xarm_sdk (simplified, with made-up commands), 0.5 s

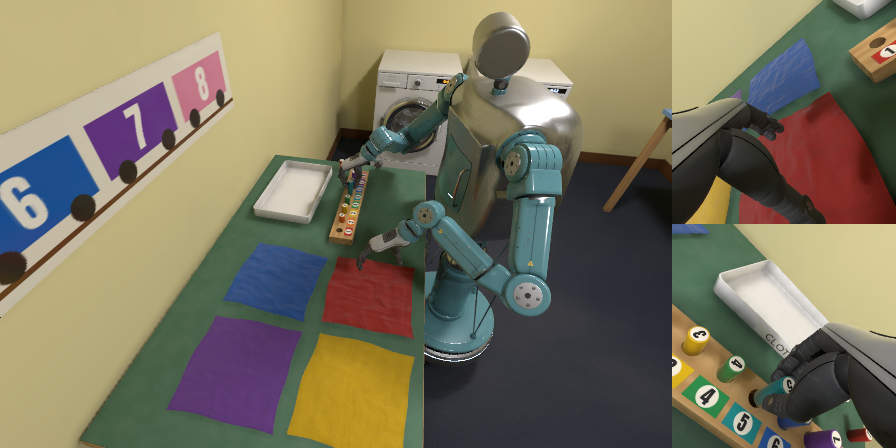R 454 -167 82, 0 0 -100, 97 -26 0, 15, tips 15 29 125, 21 59 126, 4 60 126. L 402 243 83, 0 0 -100, -100 0 0, 96, tips 15 12 123, 21 -106 124, 4 -106 125. Base. Camera 576 897 818, -5 -75 -66, -100 6 1
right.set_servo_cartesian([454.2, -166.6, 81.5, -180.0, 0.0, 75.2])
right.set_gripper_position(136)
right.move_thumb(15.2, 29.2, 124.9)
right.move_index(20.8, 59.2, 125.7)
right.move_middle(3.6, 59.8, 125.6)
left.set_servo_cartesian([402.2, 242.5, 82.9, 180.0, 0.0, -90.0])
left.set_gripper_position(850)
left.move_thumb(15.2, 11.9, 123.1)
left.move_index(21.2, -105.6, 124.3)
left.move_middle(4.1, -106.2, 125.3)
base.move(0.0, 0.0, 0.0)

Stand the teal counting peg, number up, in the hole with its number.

right.set_servo_cartesian([457.2, -165.5, 70.9, -179.4, 0.5, 75.2])
right.set_gripper_position(3)
right.move_thumb(15.5, 36.3, 123.3)
right.move_index(21.0, 56.0, 124.8)
right.move_middle(3.8, 57.7, 124.7)
base.move(0.1, 0.0, 0.0)
